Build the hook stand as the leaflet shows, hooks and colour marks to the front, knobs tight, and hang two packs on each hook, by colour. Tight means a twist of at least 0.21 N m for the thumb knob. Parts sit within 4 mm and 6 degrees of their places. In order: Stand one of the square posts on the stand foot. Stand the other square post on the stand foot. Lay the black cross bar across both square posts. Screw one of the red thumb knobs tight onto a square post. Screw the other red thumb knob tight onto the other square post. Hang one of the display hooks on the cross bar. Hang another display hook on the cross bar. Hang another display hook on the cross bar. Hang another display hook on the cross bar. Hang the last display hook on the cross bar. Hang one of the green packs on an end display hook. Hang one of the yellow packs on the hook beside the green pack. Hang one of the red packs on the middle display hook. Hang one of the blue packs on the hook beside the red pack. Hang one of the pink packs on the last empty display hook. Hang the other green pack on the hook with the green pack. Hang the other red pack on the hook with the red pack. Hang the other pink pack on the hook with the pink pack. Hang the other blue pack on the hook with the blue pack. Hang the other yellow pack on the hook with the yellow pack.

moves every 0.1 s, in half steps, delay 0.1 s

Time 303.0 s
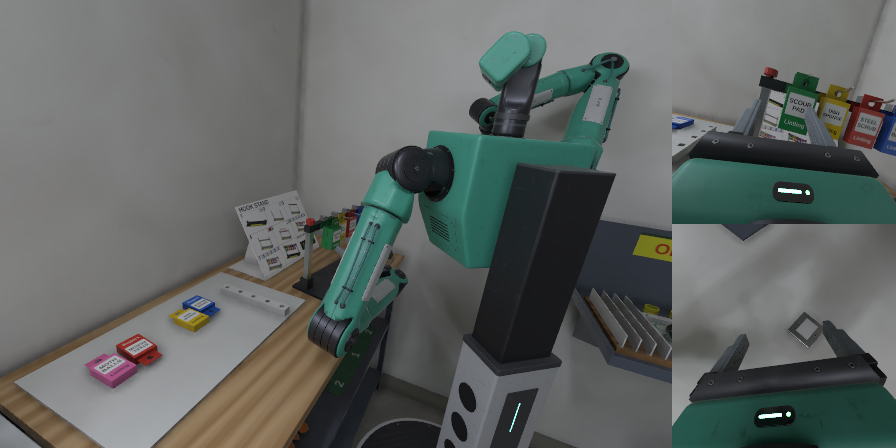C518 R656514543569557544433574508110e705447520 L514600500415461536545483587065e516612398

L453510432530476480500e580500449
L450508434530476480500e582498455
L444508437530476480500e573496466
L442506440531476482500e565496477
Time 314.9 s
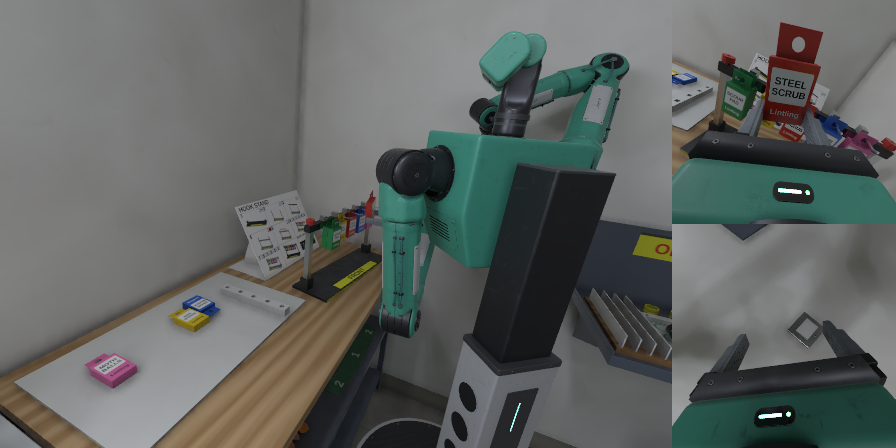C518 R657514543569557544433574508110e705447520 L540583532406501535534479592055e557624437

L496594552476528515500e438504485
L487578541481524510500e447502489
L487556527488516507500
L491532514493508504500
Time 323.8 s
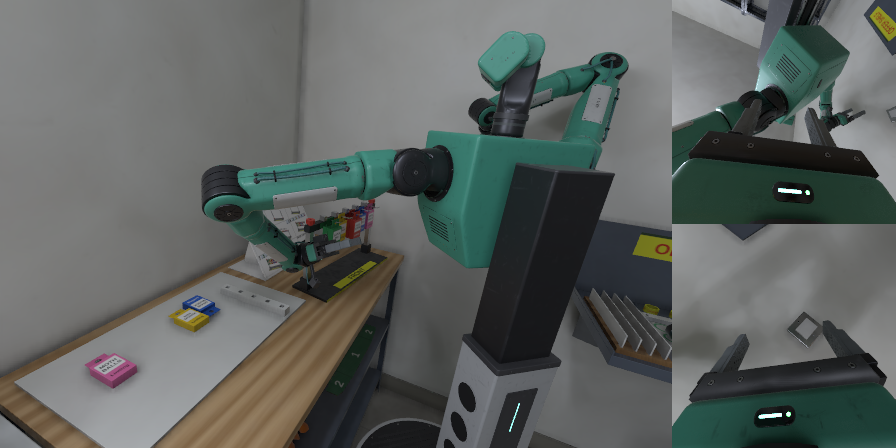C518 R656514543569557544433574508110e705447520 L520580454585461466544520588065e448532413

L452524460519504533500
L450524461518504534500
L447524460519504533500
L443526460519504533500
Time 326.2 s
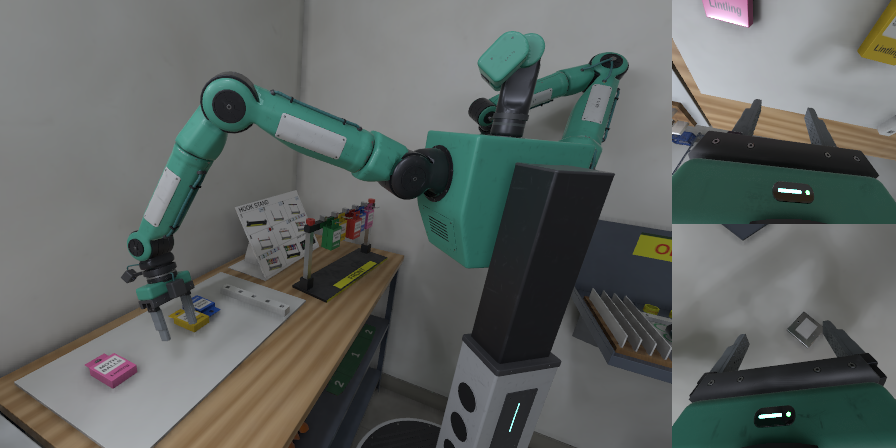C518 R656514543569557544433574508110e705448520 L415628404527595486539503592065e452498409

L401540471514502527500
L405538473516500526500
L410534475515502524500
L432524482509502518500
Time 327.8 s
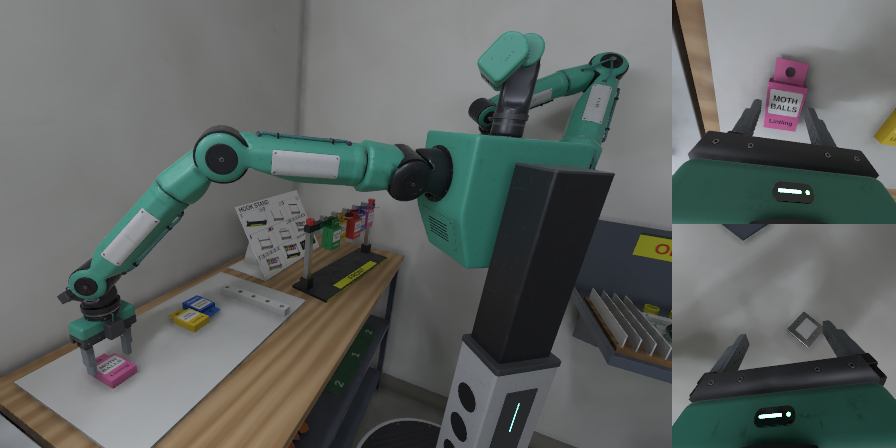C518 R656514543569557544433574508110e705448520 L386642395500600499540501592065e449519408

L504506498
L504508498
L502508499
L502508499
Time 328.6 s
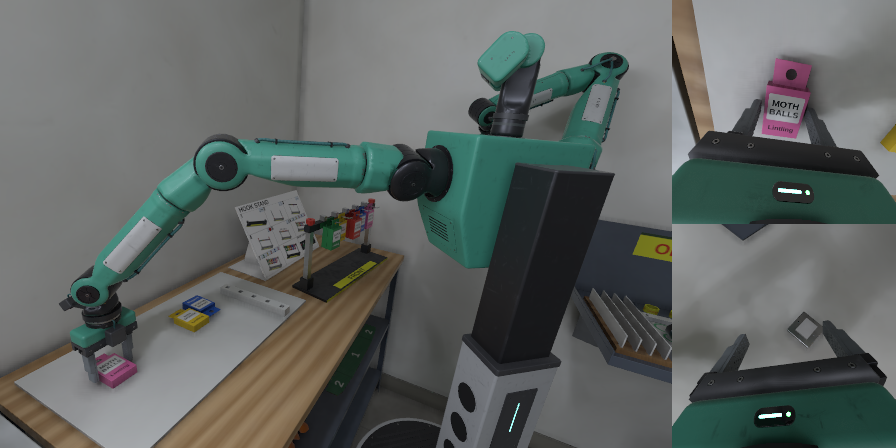C518 R656514543569557544433574508110e705448520 L386647395500600499540501592065e448523409

L502508499
L502506499
hold
hold
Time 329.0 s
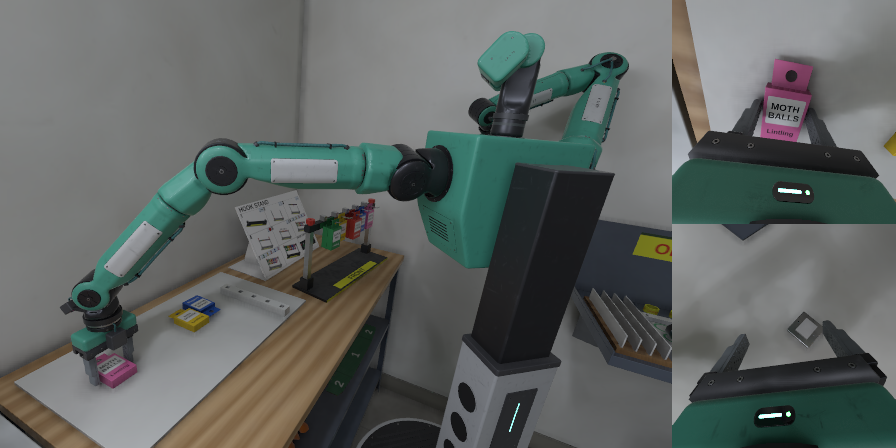C518 R656514543569557544433574508110e705448520 L386648395500600499540501592065e448525410

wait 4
L502496499
hold
hold
hold
L504498498500502500497
hold
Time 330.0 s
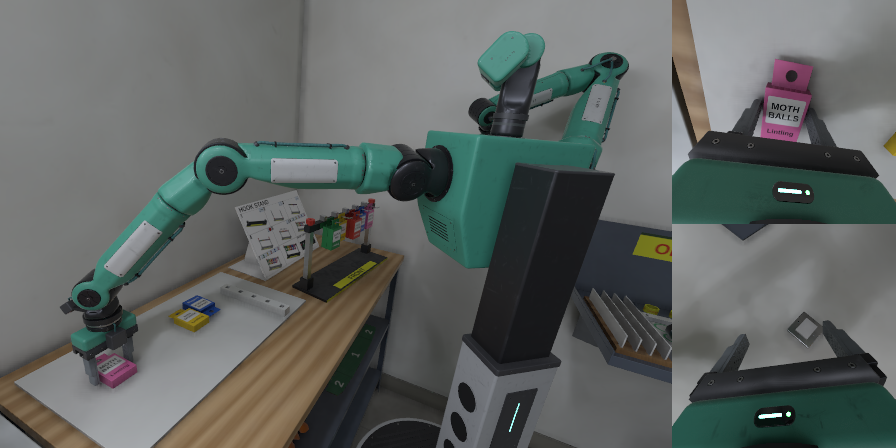C518 R656514543569557544433574508110e705448520 L386648395500600499540501591064e448525409

L502498499500500500497
hold
L502496499500500500497
hold
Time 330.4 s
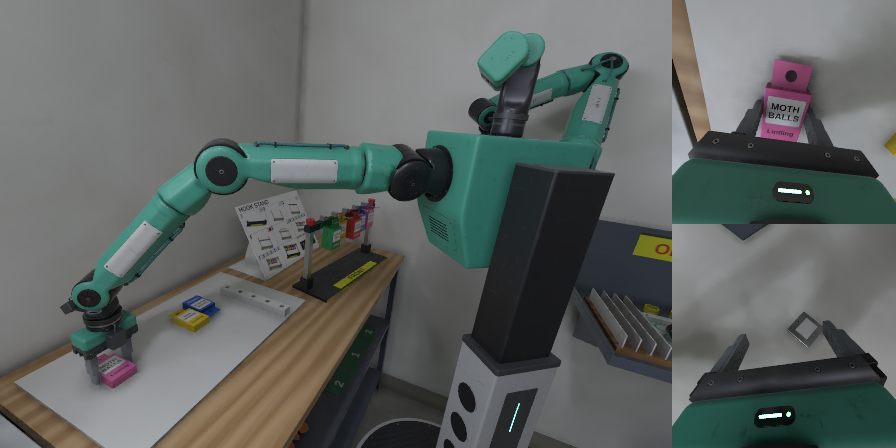C518 R656514543569557544433574508110e705448520 L386648395500600499541501591056e448525410

L502496499500500500497
hold
L504488498
L504470498
L507452510502500504500
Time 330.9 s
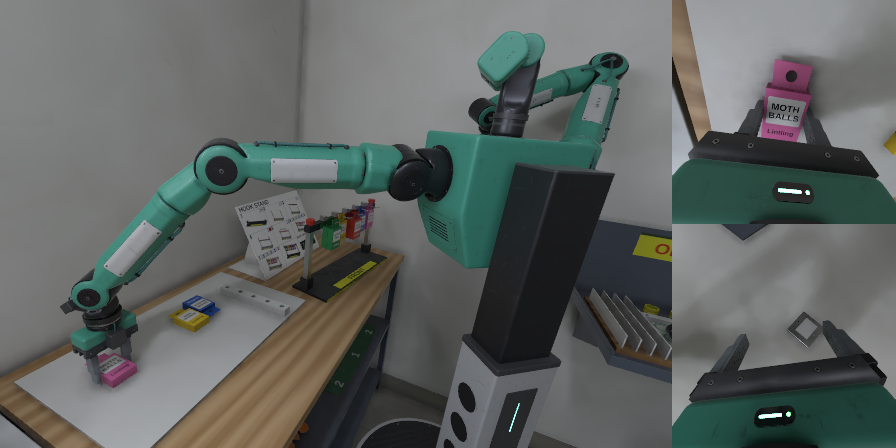C518 R656514543569557544433574508110e705448520 L386648395501600499541501591055e448524409

L515440528505500504500
L525442552506500508500
L535454579507500512500
L542464593507502514500
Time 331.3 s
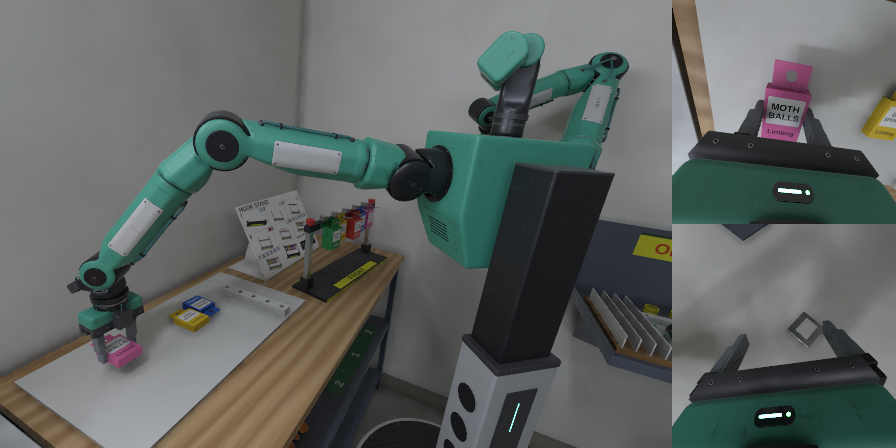C518 R656514543569557544433574508110e705448520 L389635403495600502541500591055e451506406

L547468597510502515500
L552470595510502515500
L558472589511502517500
L564474588512502519500
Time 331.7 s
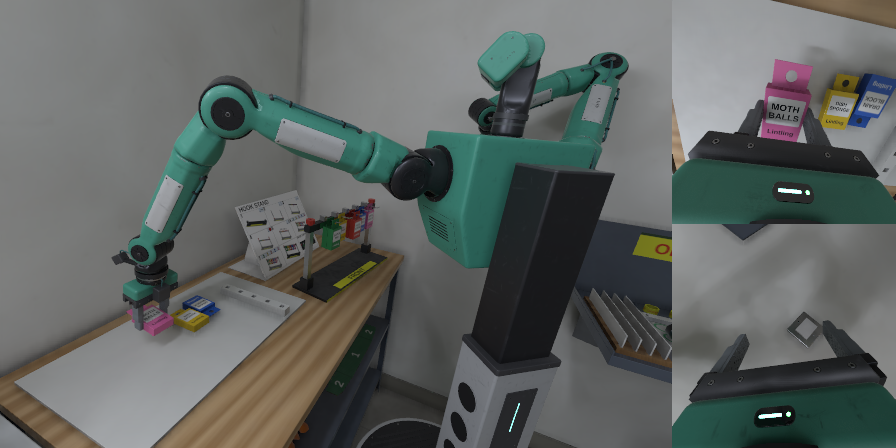C518 R656514543569557544433574508110e705448520 L399629425483598508542500591055e453492410

L571478584512502519500
L575482578512502519500
L579486574514502518500
L584488566515502519500
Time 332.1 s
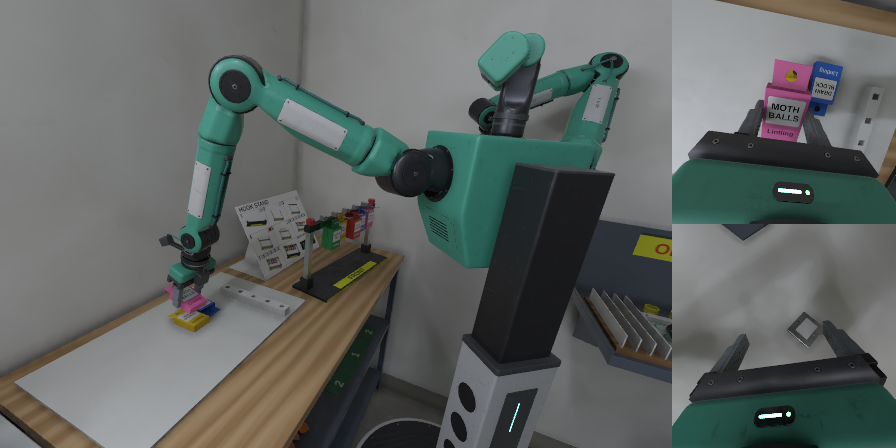C518 R656514543569557544433574508110e705447520 L413625443469594517544498590055e454483424

L591492561513502520500
L594496555513502520500
L598498548513504520500e486528525
L598500541513504520500
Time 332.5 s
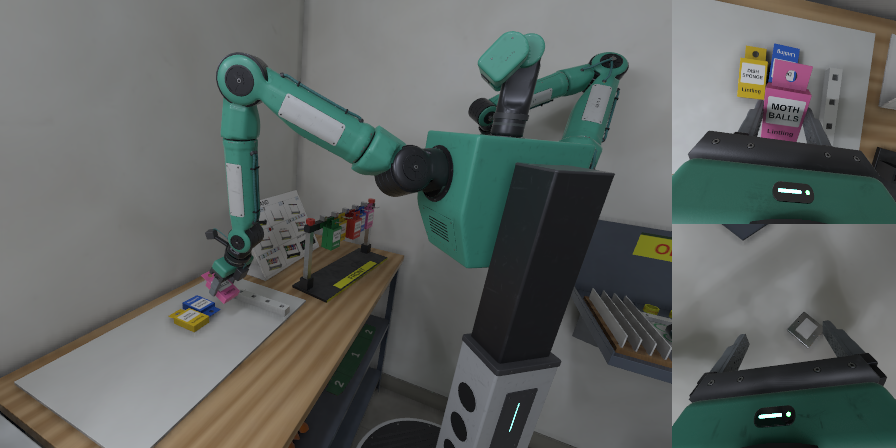C518 R656514543569557544433574508110e705447520 L433624457456586525545497589055e452485433

L599504538513502520500
L602504535513502520500
L602504530513502520500
L601504528513502520500
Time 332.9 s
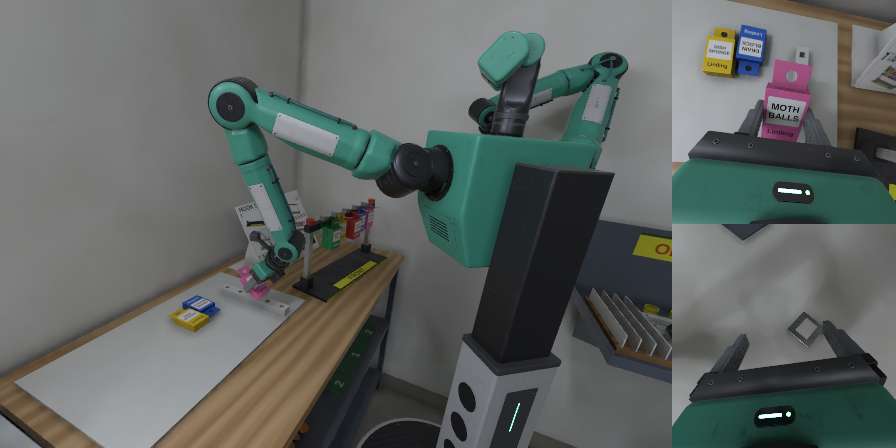C518 R656514543569557544433574508110e705447520 L452625465445577532547497588055e448497429

L600506527512502519500
L598504528512502519500
L598502528512502519500
L599502529512502519500e563692426
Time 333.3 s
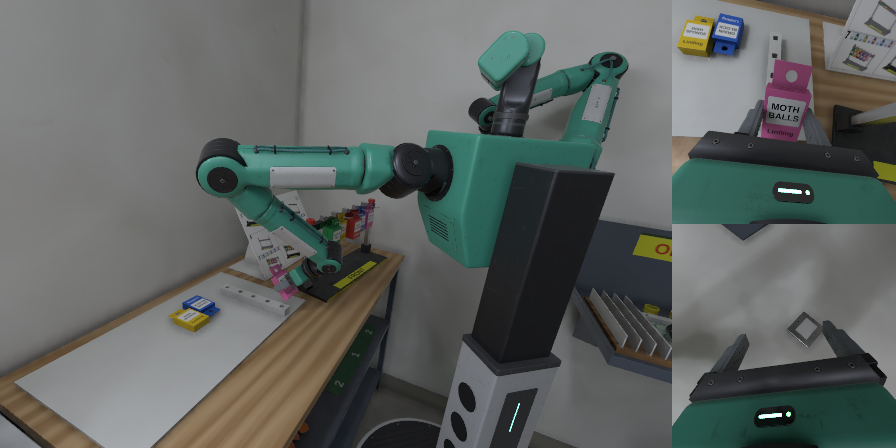C518 R656514543569557544433574508110e705447520 L476626473434564540549497587055e451543405

L603502532512502519500e580686454
L604500538512502519500
L603498541512502519500
L601496546512502519500e615646496
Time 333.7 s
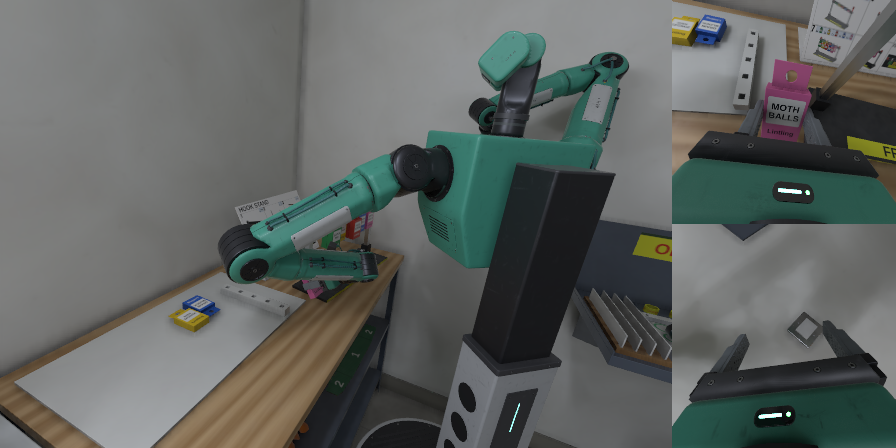C518 R656514543569557544433574508110e705447520 L497626481427551545550497586055e471581400

L599492552511502517500e636634488
L595488556511502517500e650616485
L591484561511504517500e654596492
L584482566510504515500e643580511
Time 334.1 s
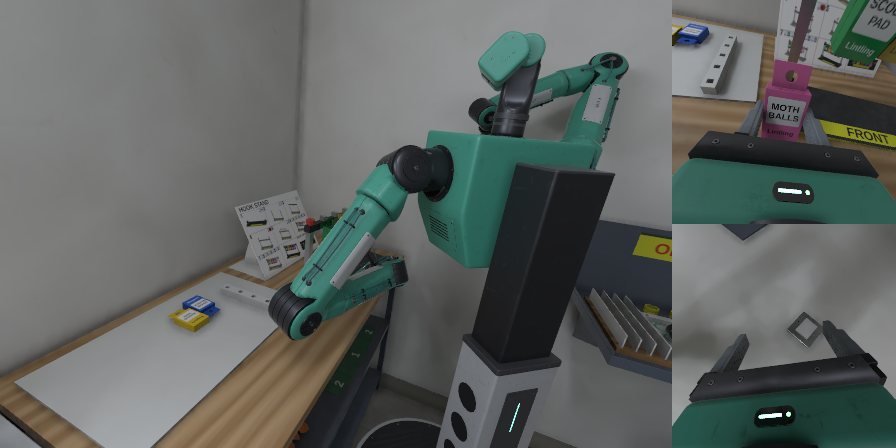C518 R656514543569557544433574508110e705447520 L518625494421537549552497586055e502607399

L578478572510502515500e614566544
L574474576510502515500e584552573
L568472582509502513500
L563470586507504512500
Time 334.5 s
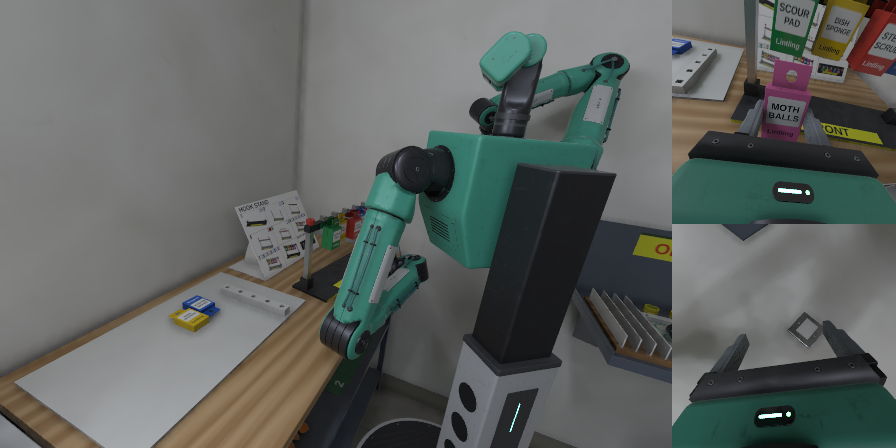C518 R657514543569557544433574508110e705447520 L535620510418525552553498585055e523619413

L557466587507504512500
L553464588507502510500
L546462589507502510500
L544460592507502510500
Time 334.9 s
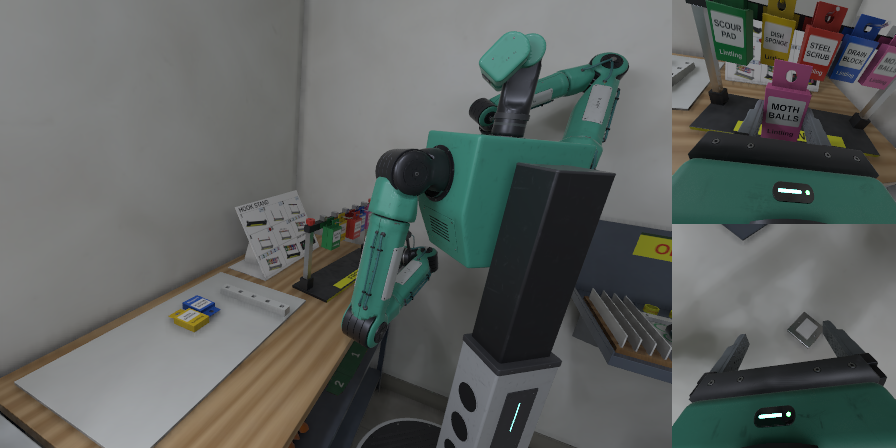C518 R657514543569557544433574508110e705447520 L545613528417516553554498584055e533623428

L539460592506502508500e539500599
L536458594505502509500
L532458596505502509500
L529458593505502506500
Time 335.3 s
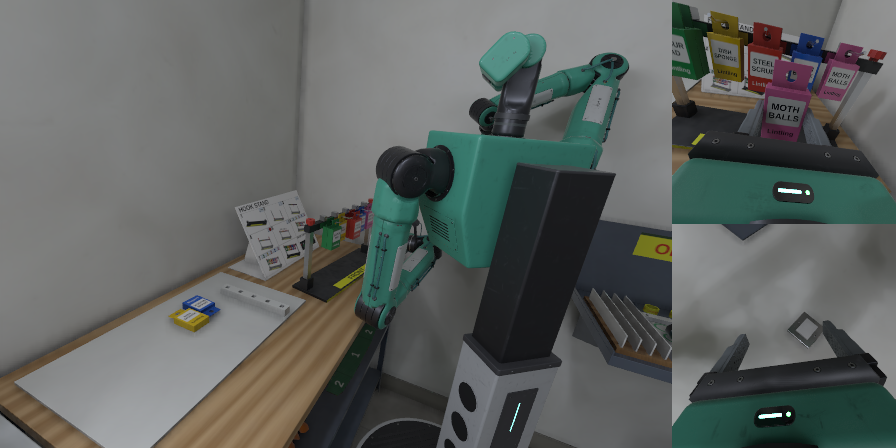C518 R657514543569557544433574508110e705447520 L554605549416507555555499584055e542624449

L526458588505502506500
L522464577503502505500
L514472556502502504500
L507482535
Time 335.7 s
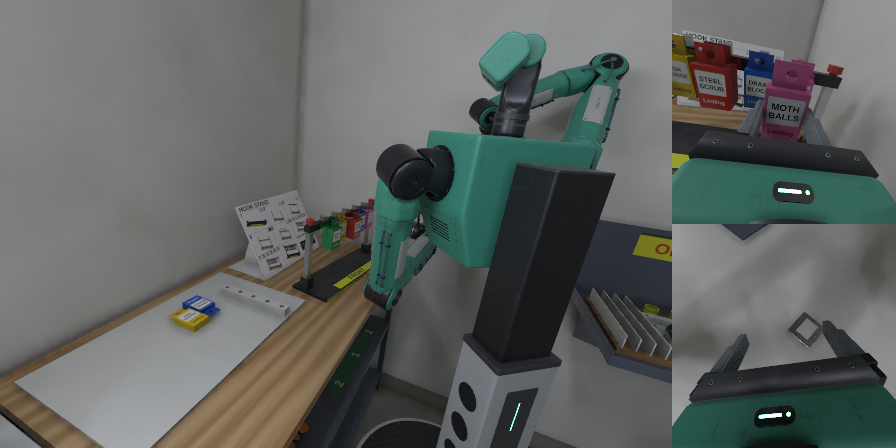C518 R657514543569557544433574508110e705447520 L560595571417501555555500583055e550618470

hold
L499498498
hold
L499498498501500502500
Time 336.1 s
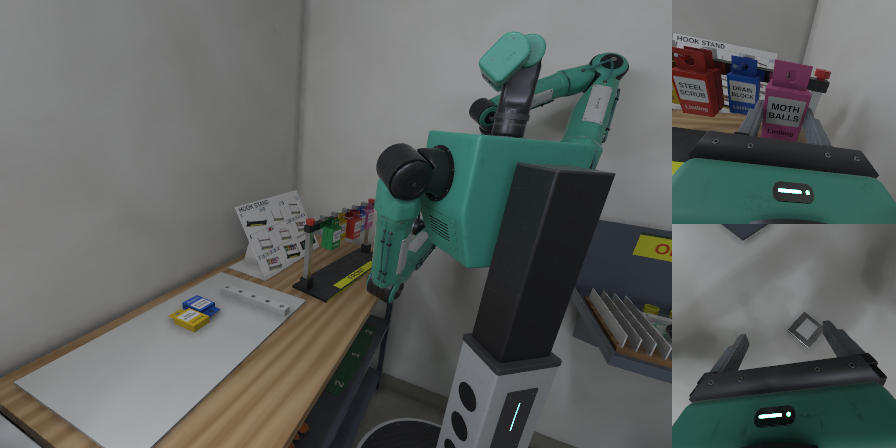C518 R657514543569557544433574508110e705447520 L560594574417500556556499583055e551618472

L499498498
hold
hold
hold
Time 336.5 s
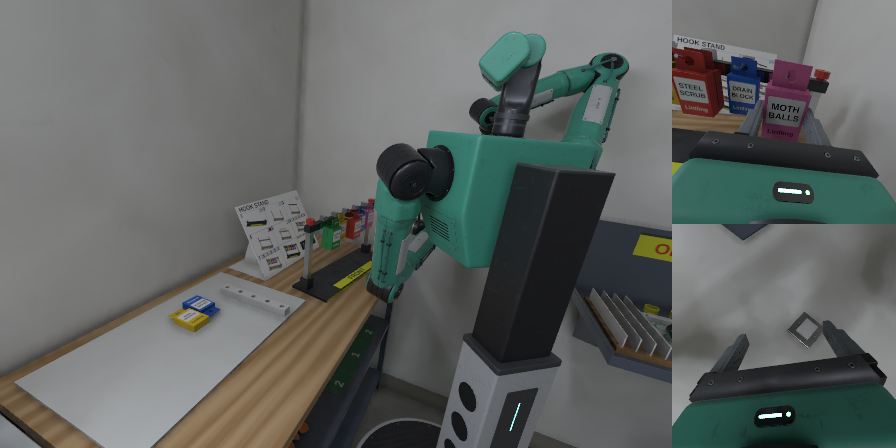C518 R657514543569557544433574508110e705447520 L560594574417499556556500583055e551618472

L495500496
L495500496
hold
L498498496
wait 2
L492500502
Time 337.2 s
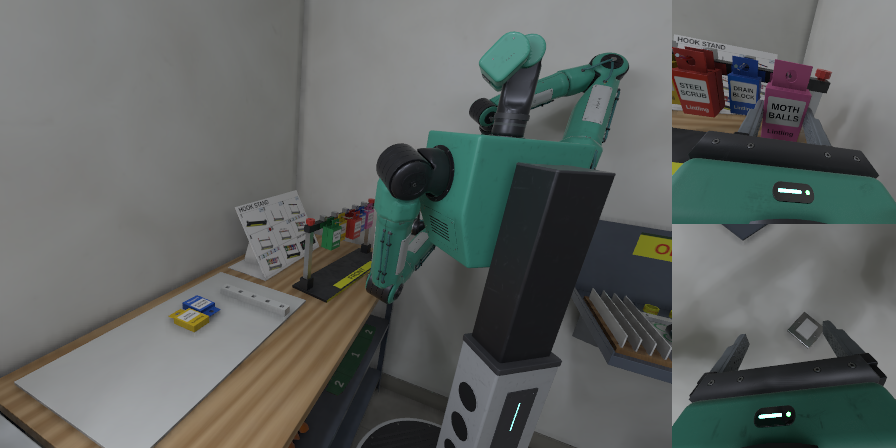C518 R657514543569557544433574508110e705447520 L560594574417499556556500583055e550618472

L482502509
L475502513
L473502514
L475502513499500498500
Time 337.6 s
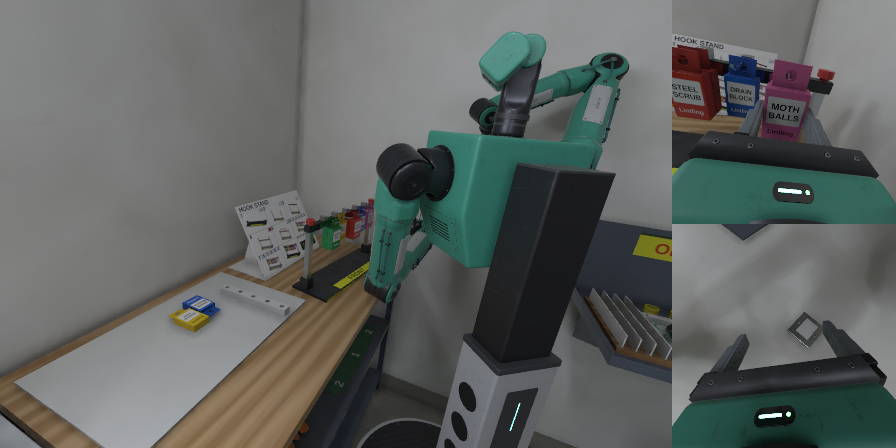C518 R657514543569557544433574508110e705447520 L556595576417499556556500583055e549618472

L479504511
L481506510
L481508510
L481508510
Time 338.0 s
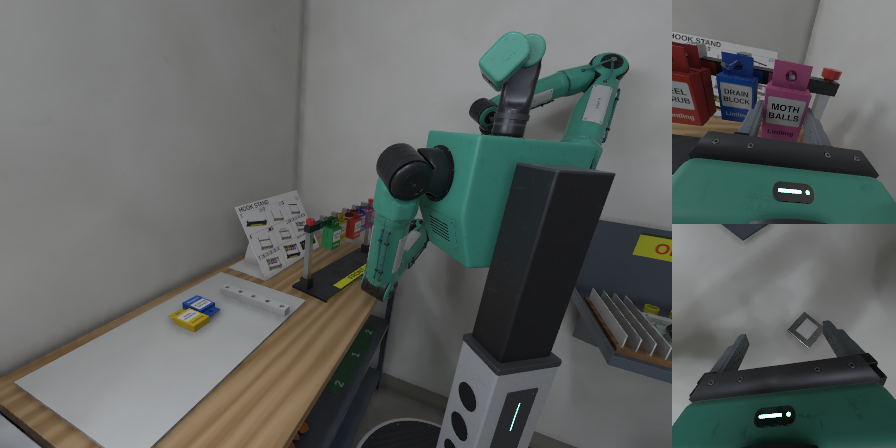C518 R657514543569557544433574508110e705447520 L551597579417500556556500583055e546617473

L482508509
L488504504
hold
hold
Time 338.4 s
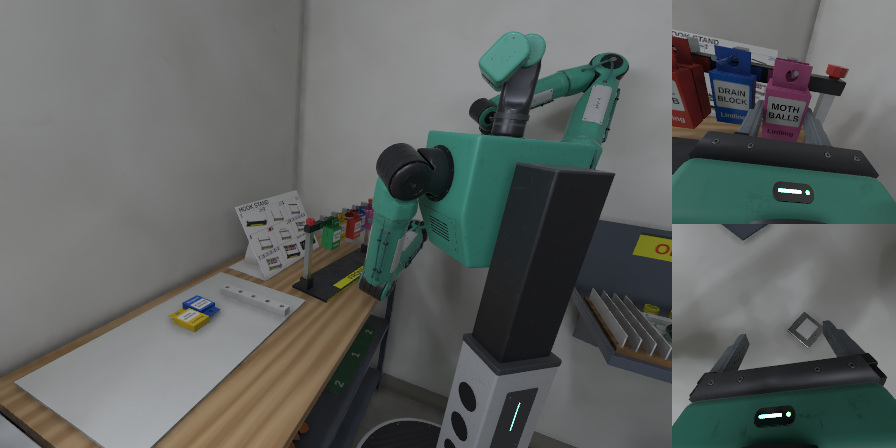C518 R657514543569557544433574508110e705447520 L549598581417500555555500583055e545617474

L499498498
hold
hold
L499498498
hold
L499498498
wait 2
L499498498500500500510
hold
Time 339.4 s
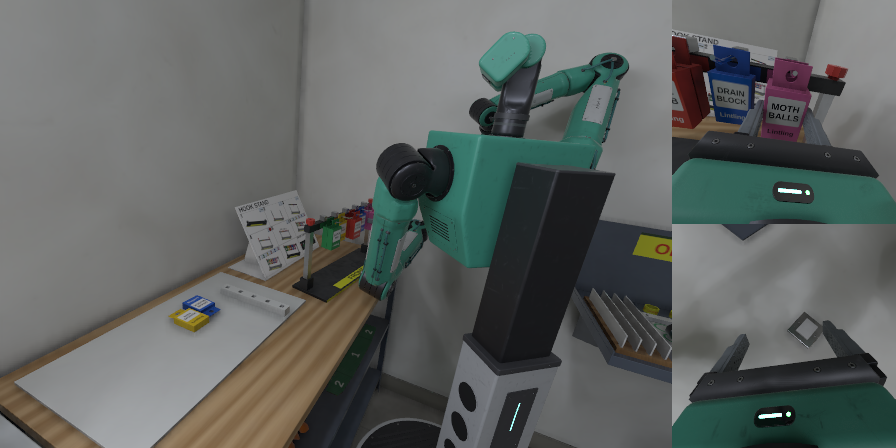C518 R657514543569557544433574508110e705447520 L549598581417500556556500583055e545617474

hold
hold
L502498495
L515498485
L529500473e508502494
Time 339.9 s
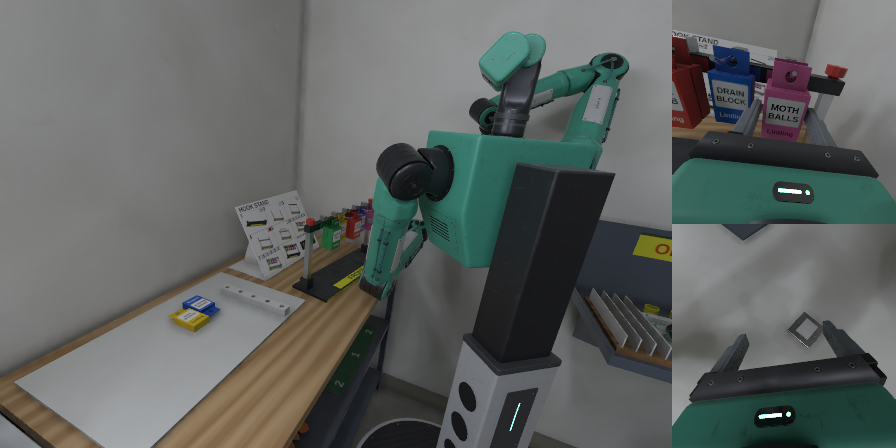C518 R657514543569557544433574508110e705447520 L550598581417500555555500583065e546617474

L539504459498502501500
L537510446496504502500
L513524434490510507500
L486538426483516511500
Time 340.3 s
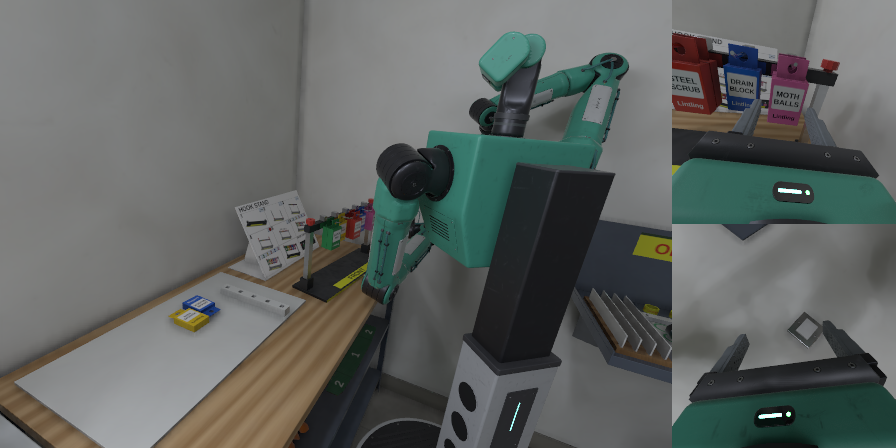C518 R657514543569557544433574508110e705447520 L557599573418501557557501582065e547619469

L470546416478520514500
L464548415476522515500
L462546414476522515500
L459544413474522516500
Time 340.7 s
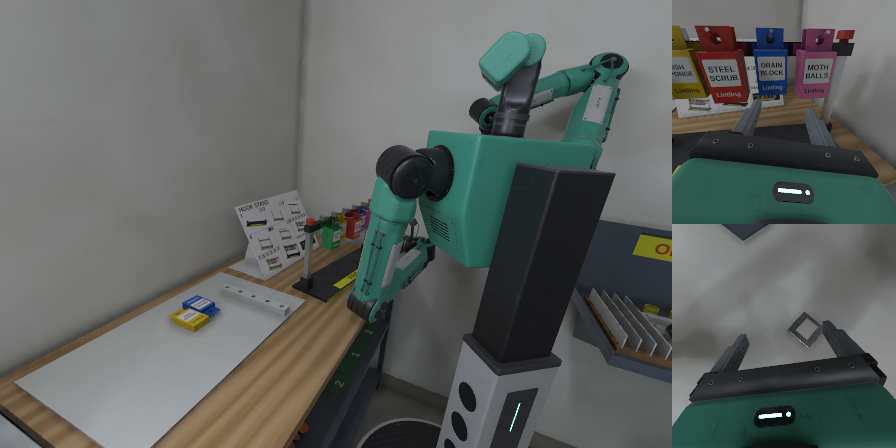C518 R656514543569557544433574508110e705447520 L552610554428504569568522569065e529623444

L454540413475524517500e394478411
L453536414474526518500e387464415
L448534414471526518500e385450418
L445530416471526518500
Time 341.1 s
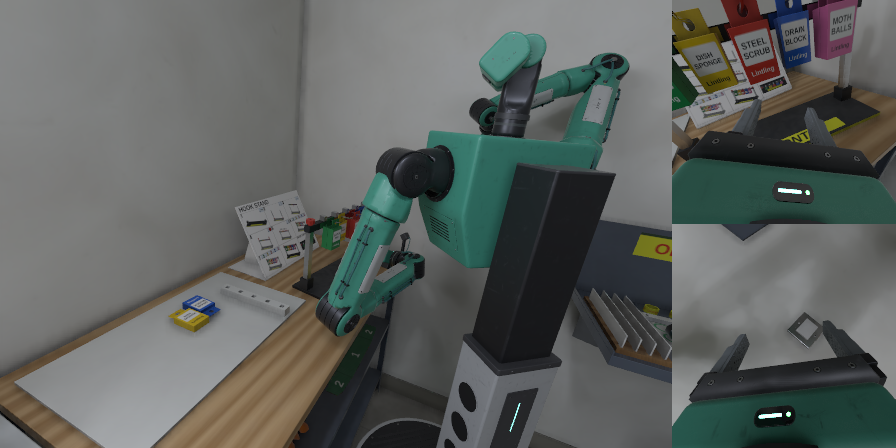C518 R657514543569557544433574508110e705447520 L543619535442511580576543549065e505615424

L438524417470526520500
L435518419470528520500
L432514423467530519500
L430512426467530519500
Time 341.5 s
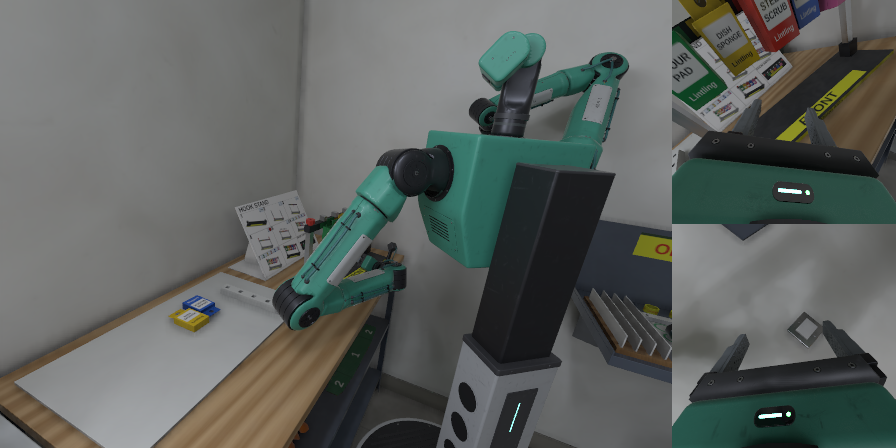C518 R656514543569557544433574508110e705447520 L530624517458524587576562519065e478594409

L424508429468530521500
L421504431466530522500
L416500435466530522500
L413496442466530522500
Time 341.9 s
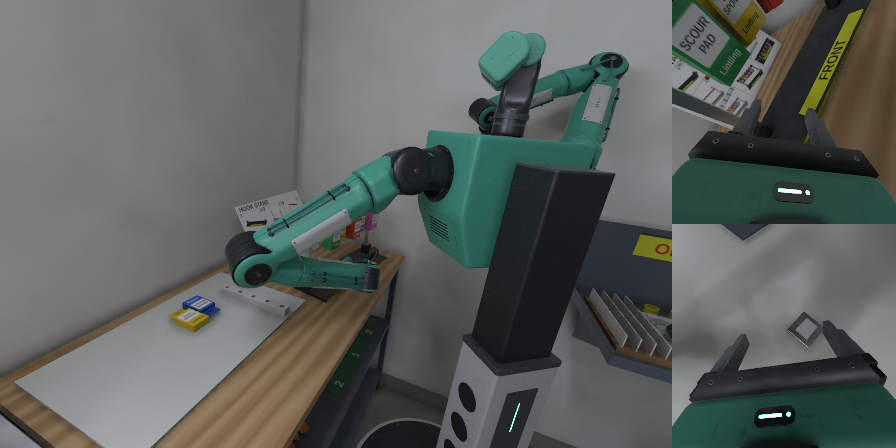C518 R656514543569557544433574508110e705447520 L515626503472540587568573489065e460569406

L410494445466530522500
L410494448466530522500
L407494452466530520500
L402492455466530520500
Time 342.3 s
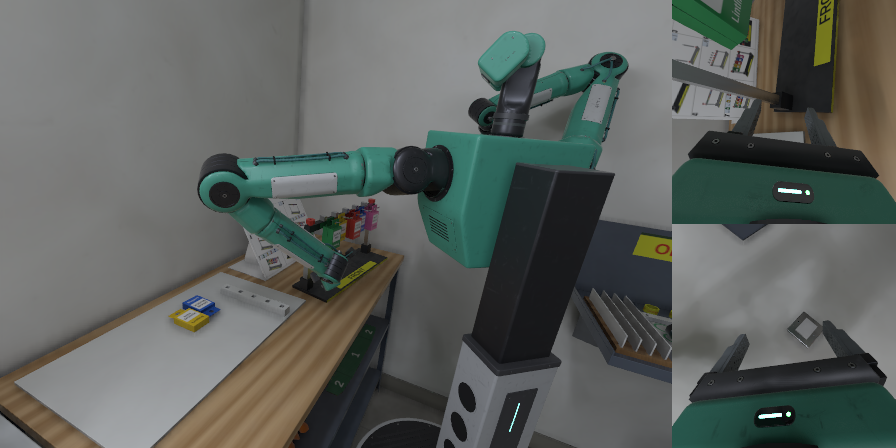C518 R656514543569557544433574508110e705447520 L493626489485560578547574452065e447520414

L400492460468528521500
L399494463468528521500
L398496465468528521500
L397498471468530521500
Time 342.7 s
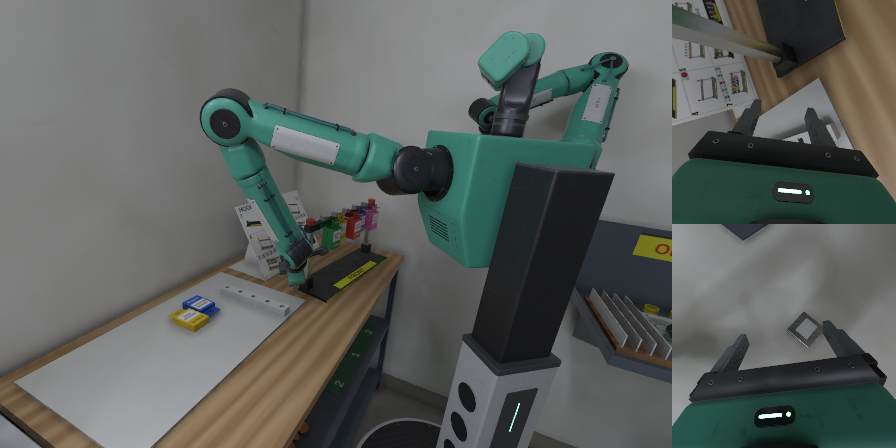C518 R656514543569557544433574508110e705447520 L471625480491576564523564427065e450494423

L394502474467528519500
L395504476469528518500
L394508479470528520500
L393512482472526519500
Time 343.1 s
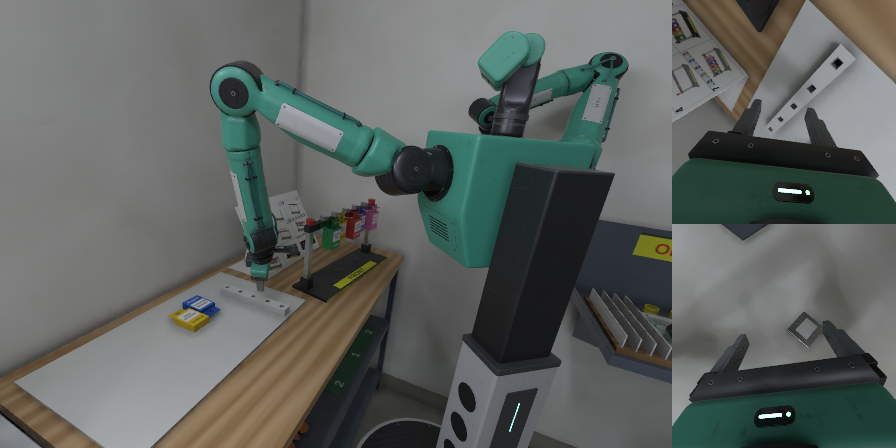C518 R656514543569557544433574508110e705447520 L448626474492588546497546411065e452486427

L393518482471524518500
L394522483471524518500
L396528487474524518500
L395532490475524517500
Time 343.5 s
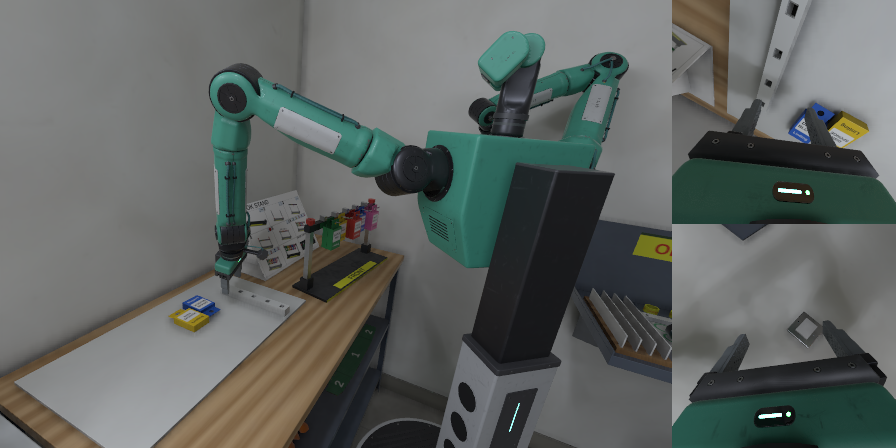C518 R656514543569557544433574508110e705447520 L424631470487595527474524406065e450493427

L404534489476522515500e482560505
L415532493478520514500e484560508
L436526495483514511500e489550501
L461516495490508507500e494536497
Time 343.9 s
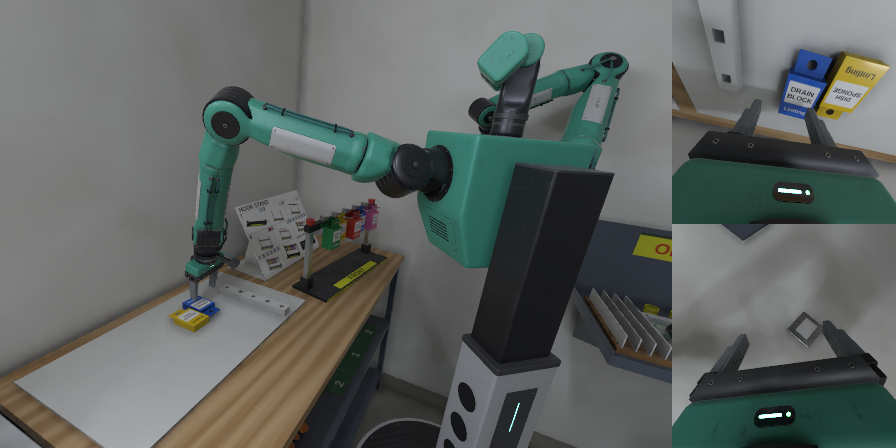C518 R656514543569557544433574508110e705447520 L404639468481597513458504409065e447505426

L485506497496504505500e497520495
L496498497499502503500e499508498
hold
hold
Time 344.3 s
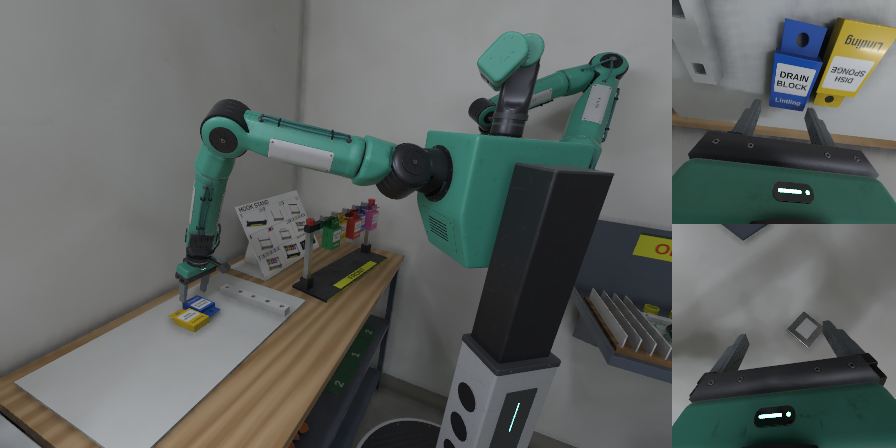C518 R656514543569557544433574508110e705448520 L400640467479597511455500411065e446507426

hold
hold
L506498499
L508496498
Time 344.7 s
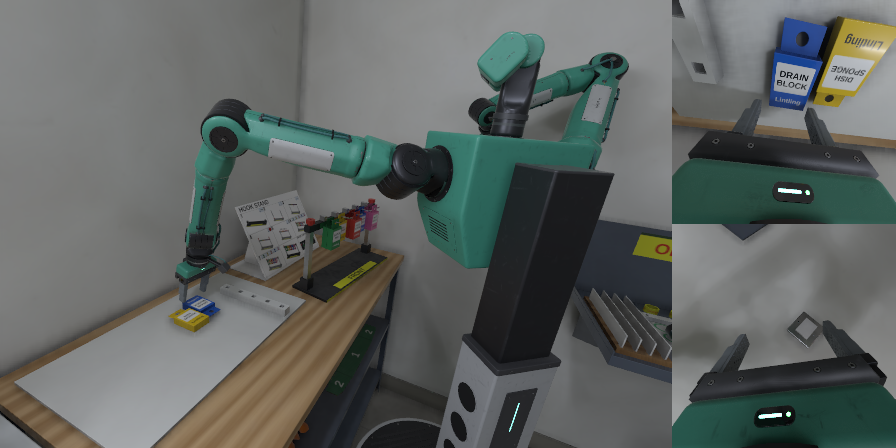C518 R656514543569557544433574508110e705448520 L400640468479597511455500411065e446507426

hold
hold
hold
L502498499
L501502497
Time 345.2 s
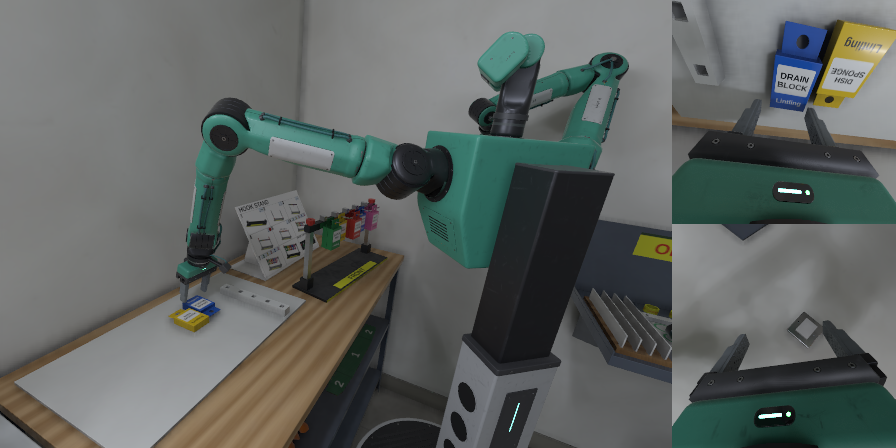C518 R656514543569557544433574508110e705448520 L401640468479597511455500411065e446507427

L502506495
L502508495
L501508497
L501508497
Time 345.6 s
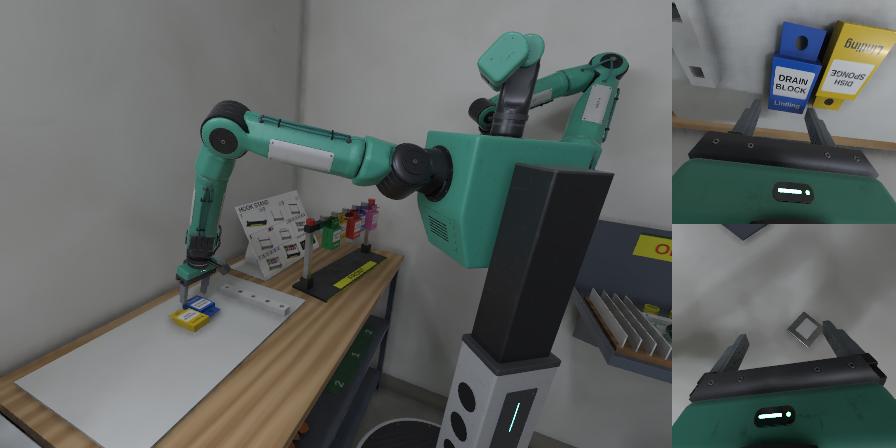C518 R656514543569557544433574508110e705448520 L401642467479597511455500411065e446508426

L501508497
L504508498
L504508498
L502508499
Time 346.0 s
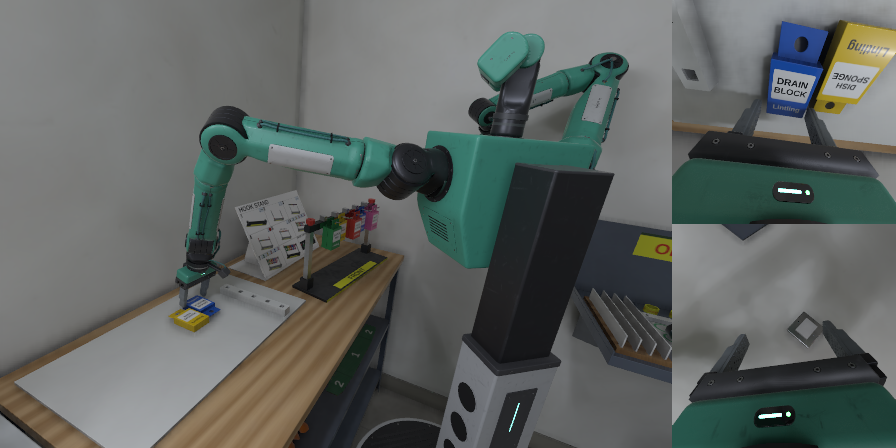C518 R656514543569557544433574508110e705448520 L401644467479597511455500410065e446511425

L502508499
L501508497
L502506499
L504502498
